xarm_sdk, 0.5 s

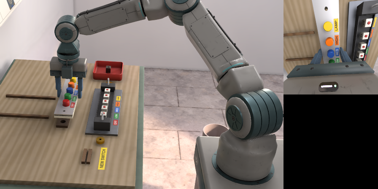R 566 -317 947, 0 0 -100, -100 2 0, 56. Base. Camera 378 915 1661, -3 -87 -50, -100 1 5
arm.set_servo_cartesian([565.9, -317.1, 946.6, 180.0, 0.0, -90.9])
arm.set_gripper_position(430)
base.move(0.0, 0.0, 0.0)

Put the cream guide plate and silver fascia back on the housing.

arm.set_servo_cartesian([475.7, -315.2, 971.5, 179.9, 0.1, -90.8])
arm.set_gripper_position(350)
